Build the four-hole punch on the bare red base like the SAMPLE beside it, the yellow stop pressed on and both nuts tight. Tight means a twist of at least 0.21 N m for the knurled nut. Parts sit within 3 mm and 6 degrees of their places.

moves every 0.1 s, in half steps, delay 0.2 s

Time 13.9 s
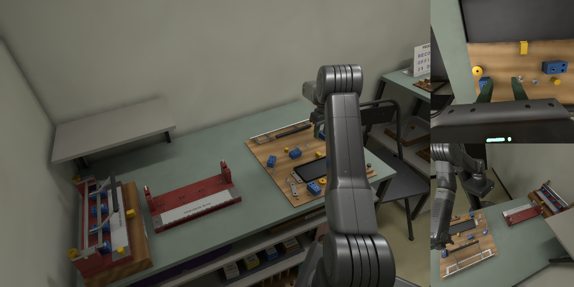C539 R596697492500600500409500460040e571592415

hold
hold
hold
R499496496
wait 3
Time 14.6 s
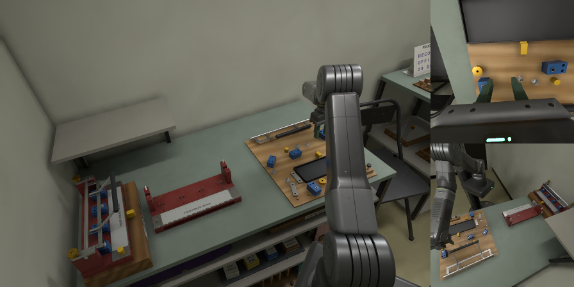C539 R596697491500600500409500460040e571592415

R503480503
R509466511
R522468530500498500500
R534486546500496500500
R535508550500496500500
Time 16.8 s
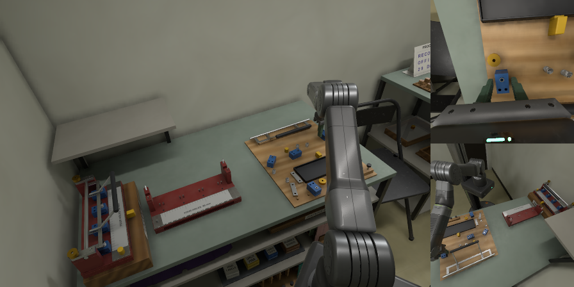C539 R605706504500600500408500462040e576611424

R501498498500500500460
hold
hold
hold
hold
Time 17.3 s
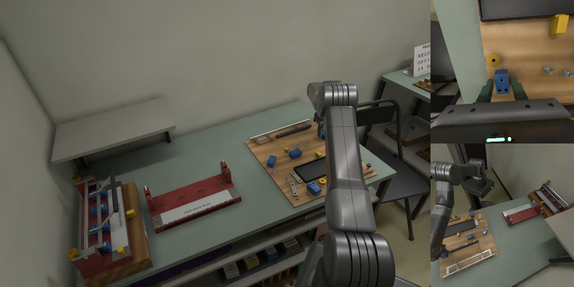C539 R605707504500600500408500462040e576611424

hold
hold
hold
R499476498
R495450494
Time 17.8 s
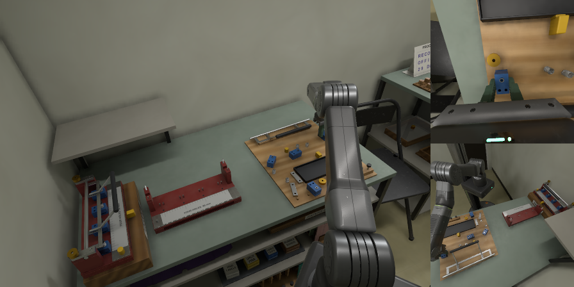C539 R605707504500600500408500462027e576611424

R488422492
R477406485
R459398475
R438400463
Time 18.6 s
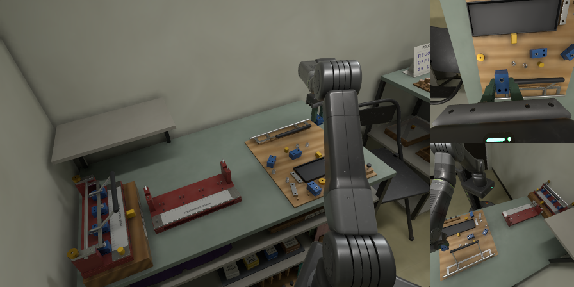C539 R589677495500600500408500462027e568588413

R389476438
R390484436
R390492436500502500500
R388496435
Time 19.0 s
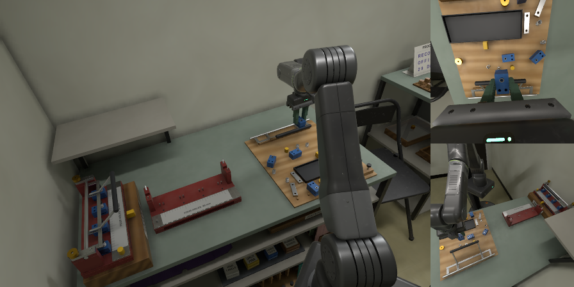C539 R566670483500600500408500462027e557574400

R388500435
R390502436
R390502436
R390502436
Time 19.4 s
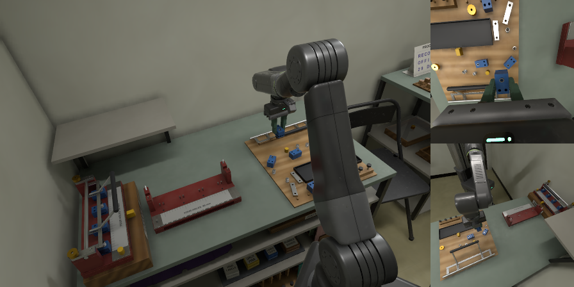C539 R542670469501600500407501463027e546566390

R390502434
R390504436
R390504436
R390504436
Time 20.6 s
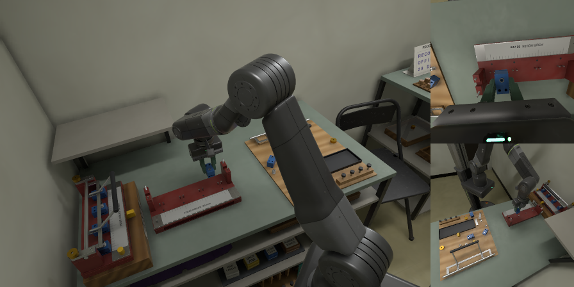C539 R472681430500600500407500463027e515564369

R483556489
R495540494500500500500
R501520498
hold
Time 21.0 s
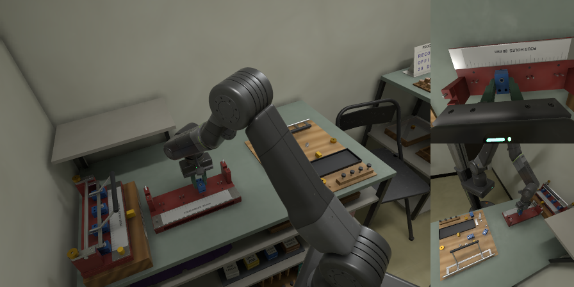C539 R464694425500600500407500463027e505571371

hold
hold
hold
hold
R502498499
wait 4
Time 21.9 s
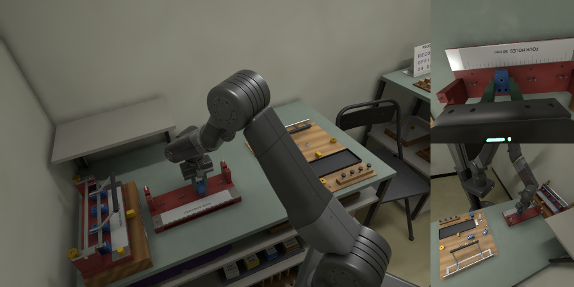C539 R464696425500600500407500463027e504572372

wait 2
R502500501
R504502501
R504506501
R502508499
R501508498
R501506498
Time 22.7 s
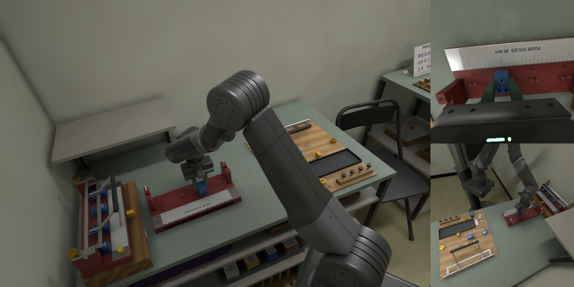C539 R465697426500600500407500463027e503573373

R501506498
R501508498
R501508498
R501508498
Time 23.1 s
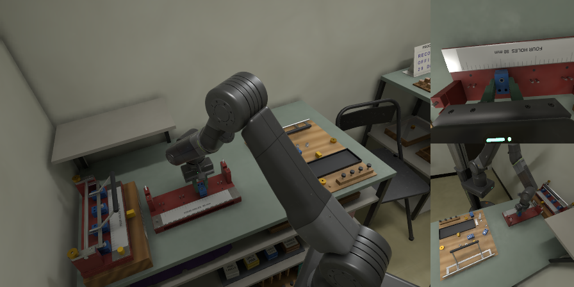C539 R465699426500600500407500463027e502574373

R502506499
hold
hold
R501498498
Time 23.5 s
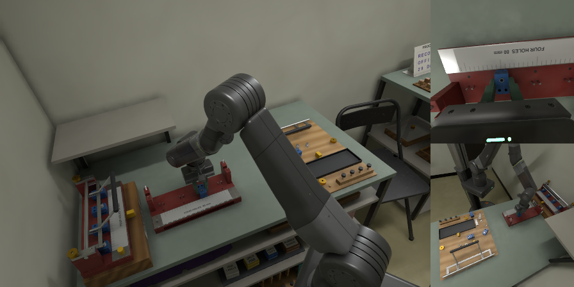C539 R465701426500600500407500463027e502575374

hold
R501500498500500500510
R501500498500500500509
hold
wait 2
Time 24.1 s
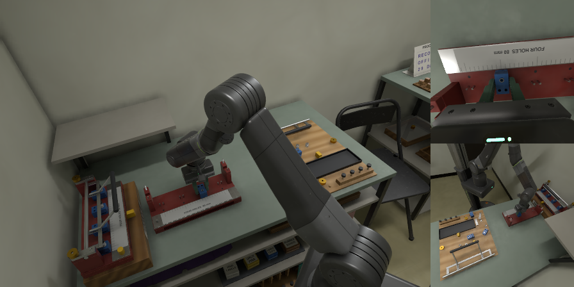C539 R465701426500600500407500463037e502575374

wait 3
R504474499
R510448503
R524426509
R544422520500496500504
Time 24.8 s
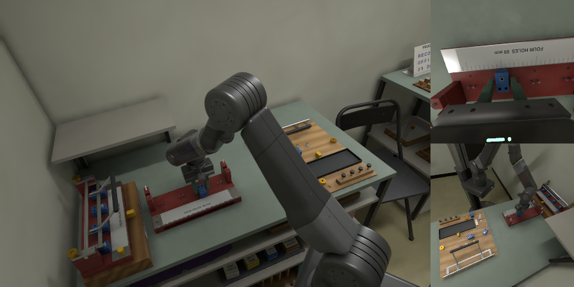C539 R465698426500600500407500463036e502574374

R575432535500482500500
R599450546500466500500
R613472555500454500500
R619490556500446500500
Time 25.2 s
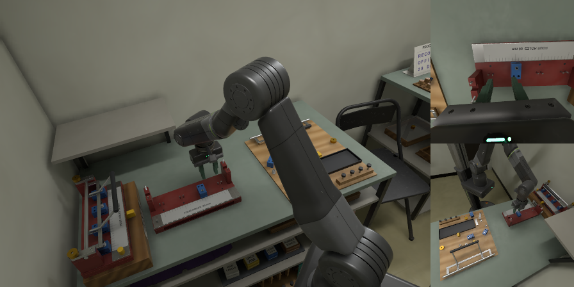C539 R477683432500600500411500455040e513566371

R619504556501440498500
R617512556501436498500
R616516553500432500500
R616518553500432500500
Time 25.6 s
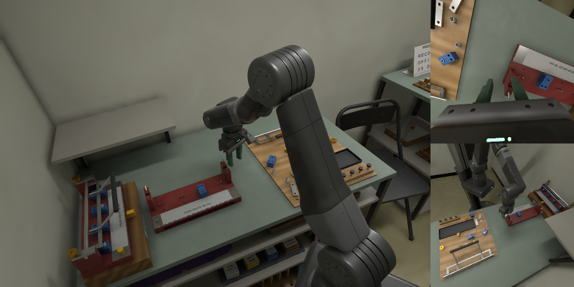C539 R502682444500600500436500423040e525563377

R616516553502432499500
R615516555502430499500
R617516554502432501500
R617516554500436500500
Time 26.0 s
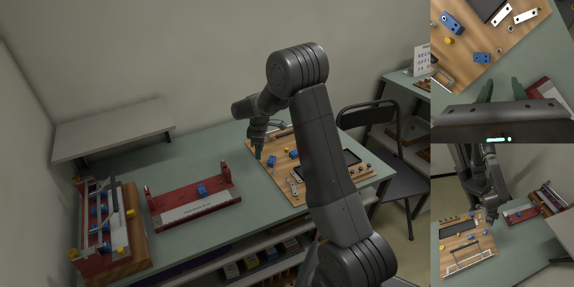C539 R527686456500600500481500402040e535566386

R616516553501442498500
R608518551502448499500
R594524543502458501500
R574530533500470500500
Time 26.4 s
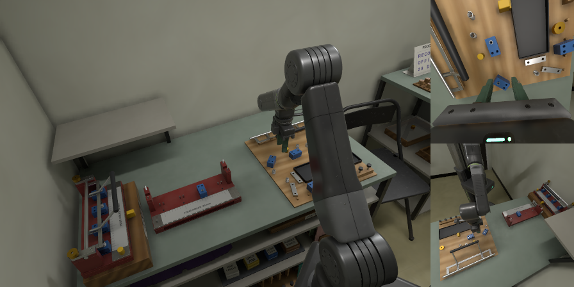C539 R552690468500600500526500403040e546571396

R546532520501484498500
R524530509
R508520502
R502506499
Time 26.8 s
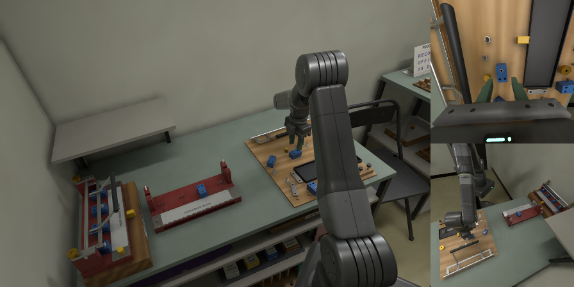C539 R565697475500600500543500410040e554578404

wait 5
R499498498
hold
hold
hold
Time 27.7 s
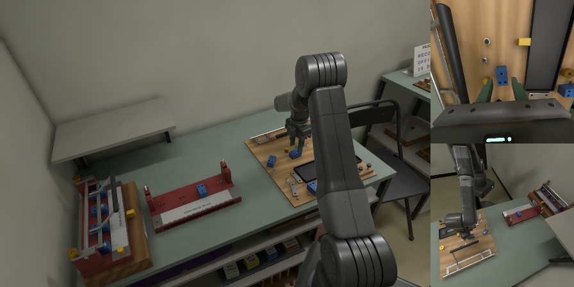C539 R566698475500600500543500410040e554579406

R501510498
R501522498
R501530498
R501530498
R501526498
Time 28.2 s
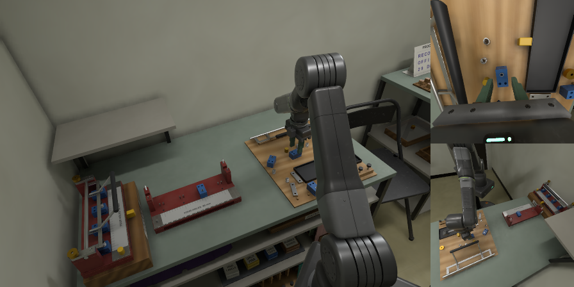C539 R566701475500600500543500410040e554581407

R499520496
hold
R501500498
hold
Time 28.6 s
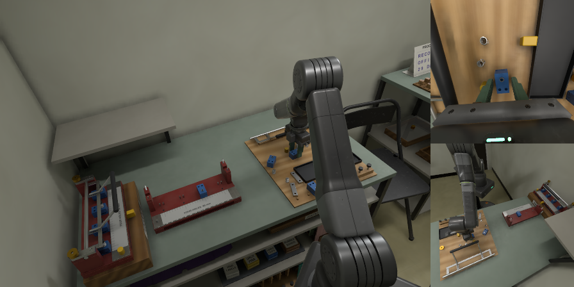C539 R566707475500600500543500410040e554584409

R501498498500498500460
hold
hold
hold
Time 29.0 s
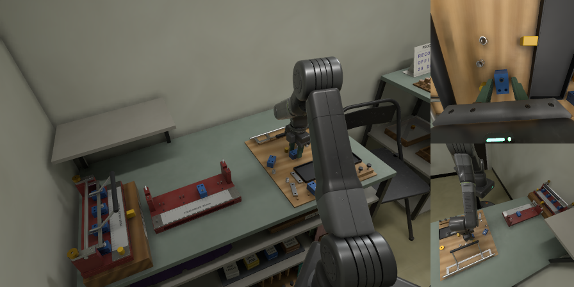C539 R566707475500600500544500410040e554584409

hold
hold
hold
hold
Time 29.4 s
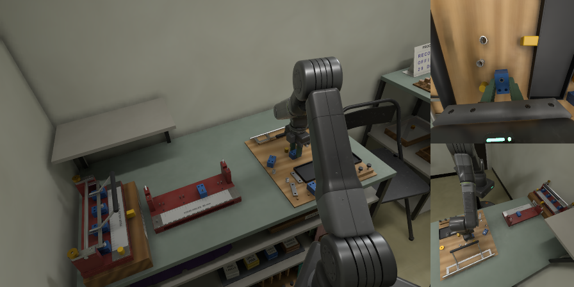C539 R566707475500600500544500410027e554584409

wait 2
R497474497
R492450493502502501500
R471428485502506501500
R448422472500512500500
R420428461500524500500
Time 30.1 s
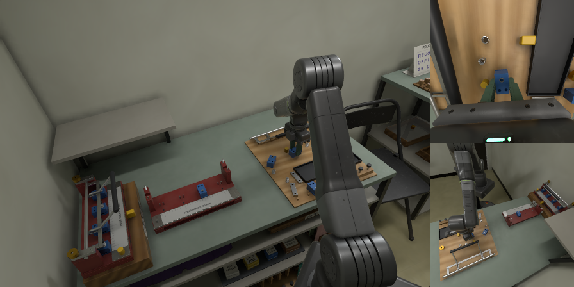C539 R565702475500600500544500410027e554581407

R400442451500536500500
R389458446500544500500
R386468443499548502500
R384472442499552502500
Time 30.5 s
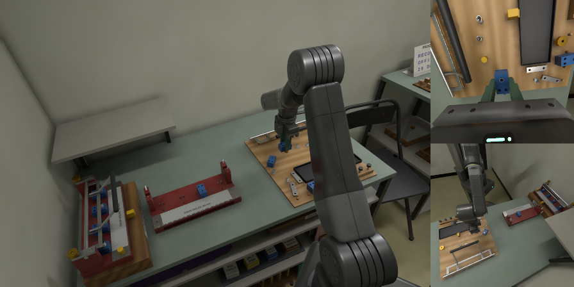C539 R549688467500600501528500404027e546570395

R384472442498556499500
R384472442498558499500
R384474442499560502500
R384474442501560502500
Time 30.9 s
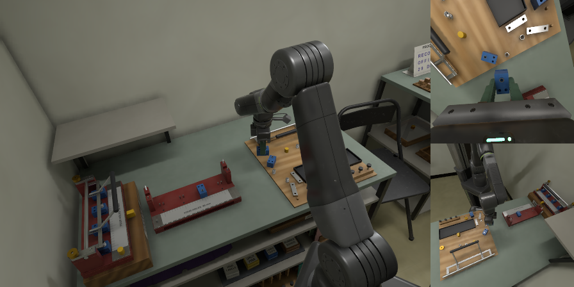C539 R521682454501600500484500401027e533564382

R384474442500560500500
R383472444500558500500
R384474442499558502500
R382480442499554502500
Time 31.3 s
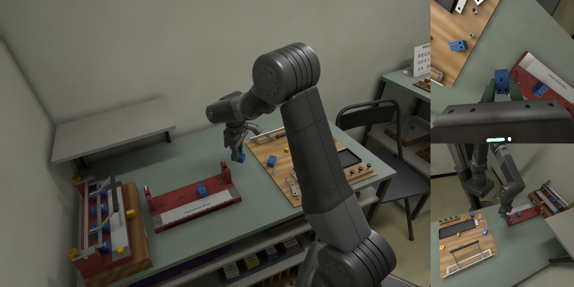C539 R499677444501600500448500414027e526562375

R382488442499552502500
R381502444500548500500
R385516445500542500500
R396540450499530502500
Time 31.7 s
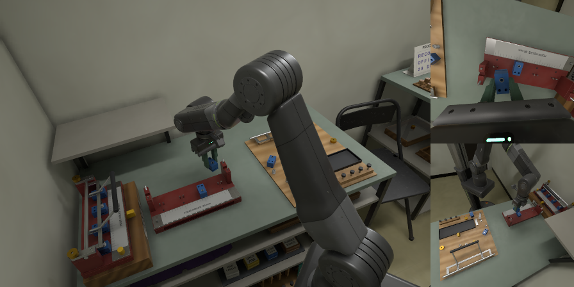C539 R474673431500600500419500442027e516562368

R413562457499518502500
R440574470499508502500
R466576481
R485562493
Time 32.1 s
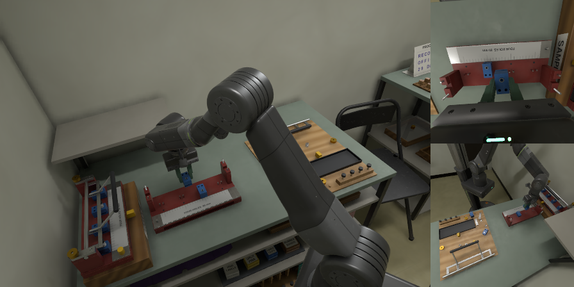C539 R451682421501600500407500462027e503569365

R497544497
R501520498
hold
hold
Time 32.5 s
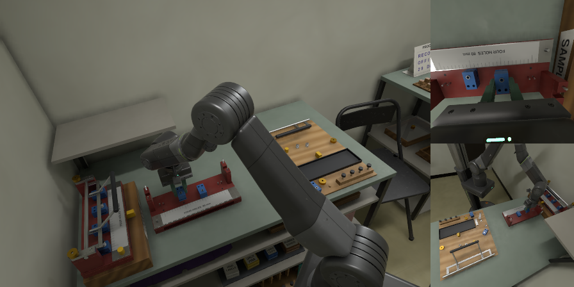C539 R446695418500600499407500463027e495577368

hold
hold
R502498501
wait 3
R502500499
R502502499
R502506501
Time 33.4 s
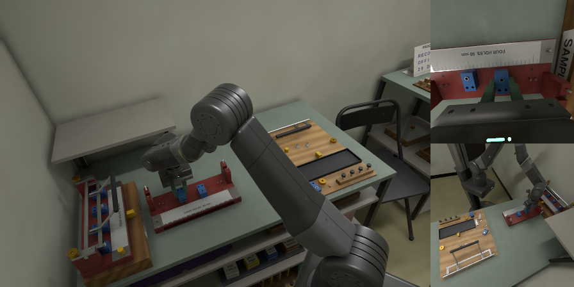C539 R446696418500600499407500463027e495577368

R502506501
R502508499
R502506499
R502508499
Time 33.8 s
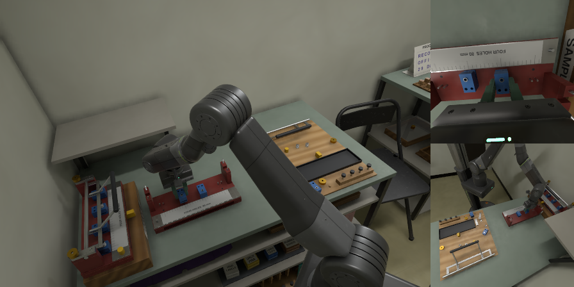C539 R446698419500600499407500463027e494578368

R502508499
R502508499
R501506498
R501504498
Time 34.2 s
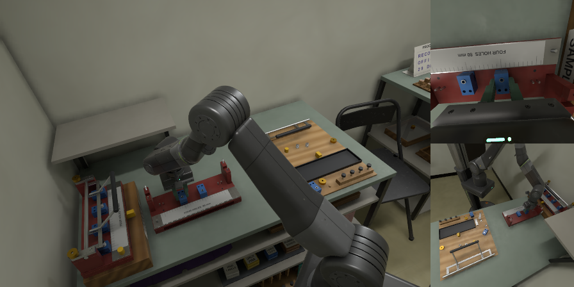C539 R446700419500600499407500463027e493579369

hold
R502498499
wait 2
R502500499500500500510
R502500499500500500509
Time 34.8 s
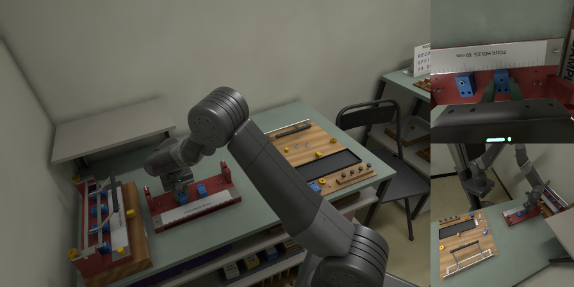C539 R446702419500600499407500463027e493580369

hold
hold
hold
R500498500
hold
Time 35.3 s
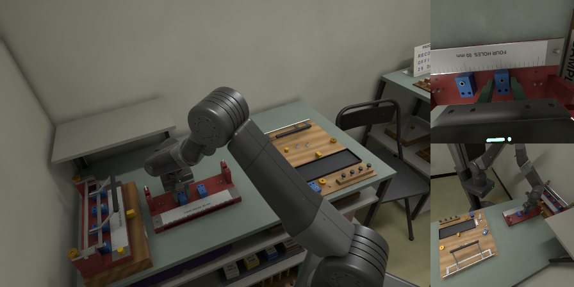C539 R446702418500600499407500463036e493580369

hold
hold
R502476499
R506450500
R519428508
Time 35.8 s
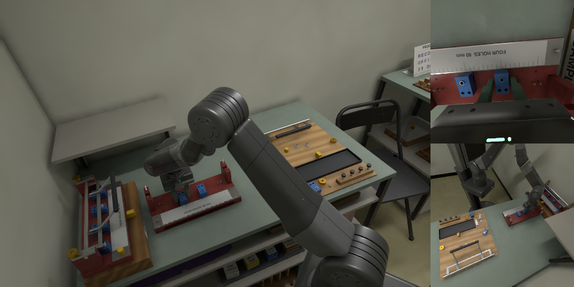C539 R446702419500600499407500463036e493580369

R535420517500498500504
R558422530500484500500
R580432541501466498500
R590452548501450498500
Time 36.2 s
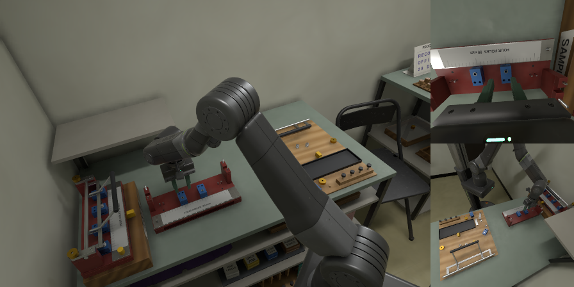C539 R450689420500600500407500462036e500573367

R592470548500440500500
R587486545500436500500
R582494541500434500500
R576498539500434500500
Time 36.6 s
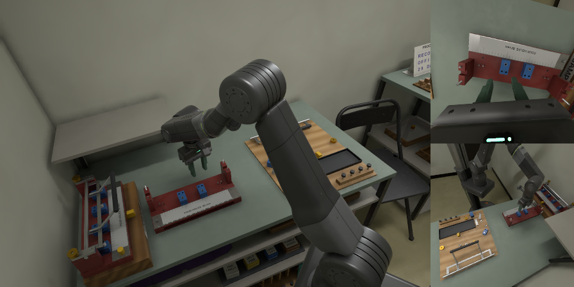C539 R468678430500600500425500434040e512565369

R574500539501436498500
R575504537502436499500
R573506536502434501500
R571506536500434500500
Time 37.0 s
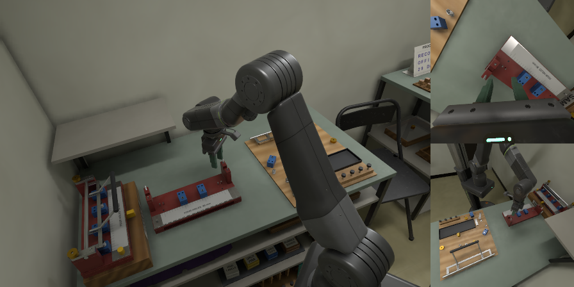C539 R484677439500600499464499407040e519564373

R569506535500434500500
R569506535500434500500
R571506536502436501500
R575506537502436499500
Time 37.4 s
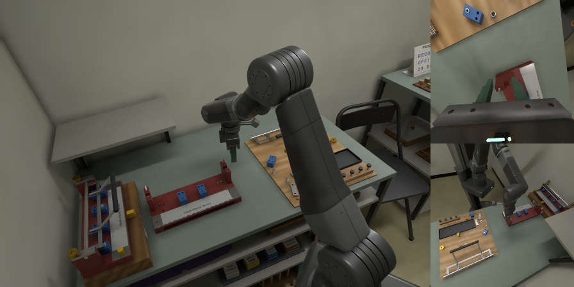C539 R500679448500600500512500401040e526564379

R576506537501434498500
R580508541500434500500
R584516542500436500500
R587528543502438501500
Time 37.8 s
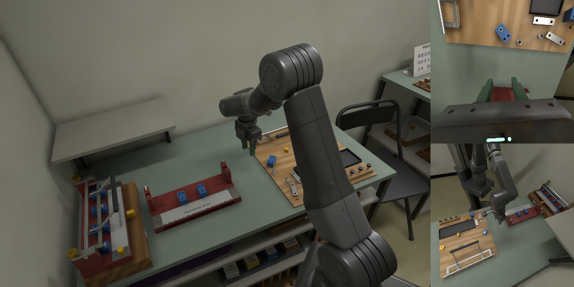C539 R515681456500600500557500418040e532565384

R584540542502442501500
R567550533501462498500
R546556522501482498500
R524550511
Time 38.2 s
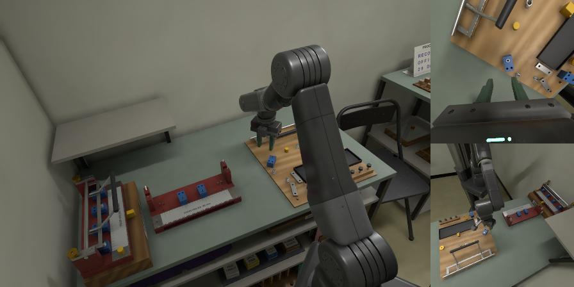C539 R533687466499600500587501451040e539570393

R511538503
R504520499
hold
hold
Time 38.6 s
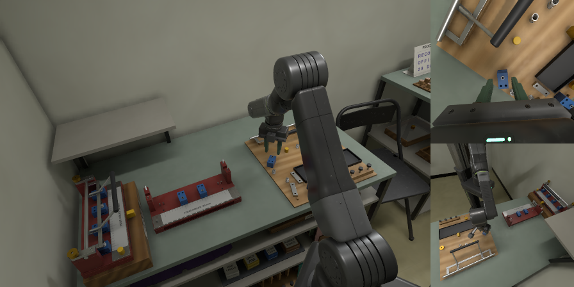C539 R540698469500600500591500458040e541576401

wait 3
R499496496
hold
R499498496
hold
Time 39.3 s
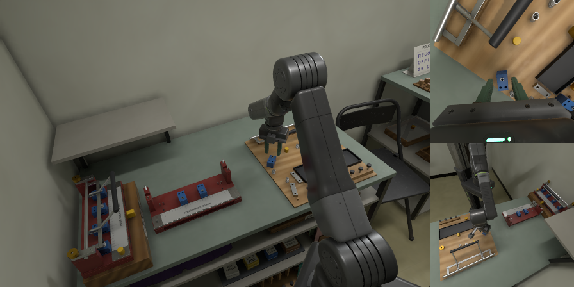C539 R540698469500600500591500458040e541577401

hold
R501510498
R501522498
R501530498
R501530498
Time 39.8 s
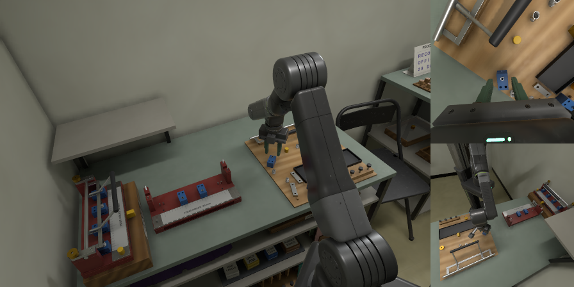C539 R540699469500600500591500458040e541577401

R501526498
R501518498
R501508498
hold
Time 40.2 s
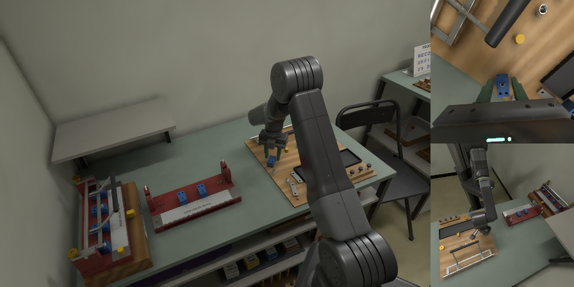C539 R540706469500600500591500458040e540581404

hold
R501498498500500500460
hold
hold
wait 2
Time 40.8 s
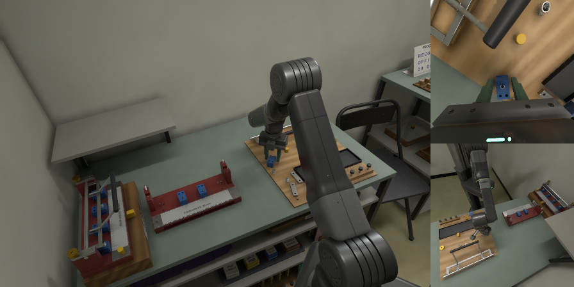C539 R540707469500600500591500458040e540581405

hold
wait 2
R499474498
R495446494
R486418490
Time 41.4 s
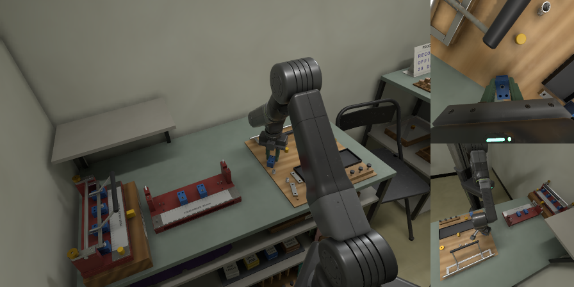C539 R540707469500600500591500458027e540581405

R472406481500502500500
R447404467500512500500
R424412454500524500500
R406430445500540500500
